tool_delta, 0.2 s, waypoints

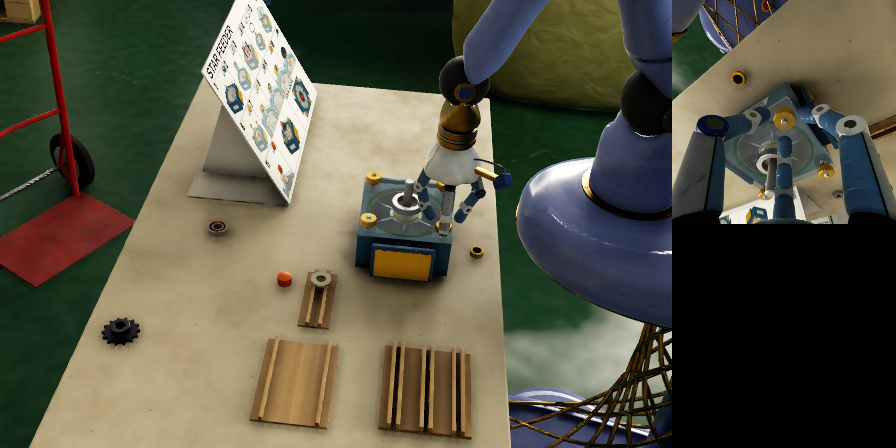R 214 871 1147, 0 100 0, -94 0 -35, 36, tips 0 -26 146, 23 13 147, -22 14 147. Base. Camera 980, 3 61 79, 100 -4 0

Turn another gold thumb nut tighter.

R500501505500499500499t500500500i500500500m500500500
